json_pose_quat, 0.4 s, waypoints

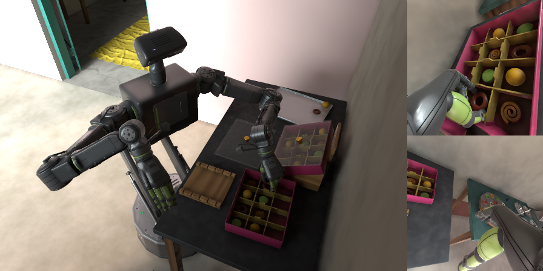R 424 -251 237, 0 0 -100, 100 0 0, 96, tips 15 -12 123, 21 106 124, 4 106 125, -13 107 122, -28 104 102. L 525 166 32, 2 6 -100, -97 25 0, 24, tips 15 -18 124, 15 -72 126, 6 -44 66, -10 -41 59, -21 -41 54. Base. Camera 985 -504 1053, -58 44 -69, 61 79 -2
{"right": {"position": [0.424, -0.251, 0.237], "rotation": [0.002, -0.707, -0.707, 0.000], "gripper": 0.096, "thumb": [0.015, -0.012, 0.123], "index": [0.021, 0.106, 0.124], "middle": [0.004, 0.106, 0.125], "ring": [-0.013, 0.107, 0.122], "little": [-0.028, 0.104, 0.102]}, "left": {"position": [0.525, 0.166, 0.032], "rotation": [0.026, -0.612, 0.790, 0.018], "gripper": 0.024, "thumb": [0.015, -0.018, 0.124], "index": [0.015, -0.072, 0.126], "middle": [0.006, -0.044, 0.066], "ring": [-0.010, -0.041, 0.059], "little": [-0.021, -0.041, 0.054]}, "base": [0.000, 0.000, 0.000]}

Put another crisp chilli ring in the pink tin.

{"left": {"position": [0.523, 0.170, 0.084], "gripper": 0.034, "thumb": [0.015, -0.013, 0.124], "index": [0.015, -0.080, 0.125], "middle": [0.006, -0.043, 0.070], "ring": [-0.010, -0.040, 0.062], "little": [-0.021, -0.040, 0.056]}}
